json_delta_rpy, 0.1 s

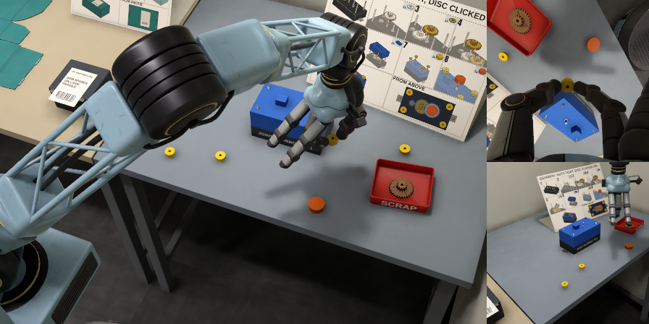R 617 -439 152, 0 -1 -100, -73 68 0, 19, tips 0 -23 176, 30 126 156, 0 19 178, -30 126 155. Base. Camera -259 -683 1291, 53 28 -80, 39 -92 -6

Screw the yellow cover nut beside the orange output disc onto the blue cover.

{"arm": {"position": {"x": 16.4, "y": 14.7, "z": 3.3}, "rotation": {"roll": 0.1, "pitch": 0.2, "yaw": 8.4}, "grip": 0.03}}
